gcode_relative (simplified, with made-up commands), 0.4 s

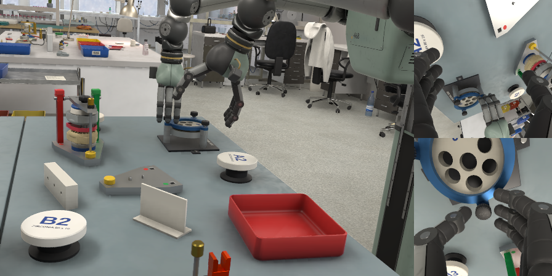R 662 -33 945, 1 0 -100, 4 100 0, 30, tips 0 -25 145, 23 22 146, 0 23 147, -23 23 146. L 598 230 1034, 35 -22 -91, 93 1 36, 109, tips 0 64 145, 23 -63 146, 0 -63 146, -23 -63 146. Base. Camera 737 1217 1241, -15 -95 -27, -99 13 8

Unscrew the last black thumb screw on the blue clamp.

T1 G91 G1 X0.0 Y-0.1 Z-0.3 A0.5 B0.0 C-49.2 S29.9
T2 G91 G1 X0.0 Y0.0 Z0.0 A0.0 B0.0 C0.0 S109.0
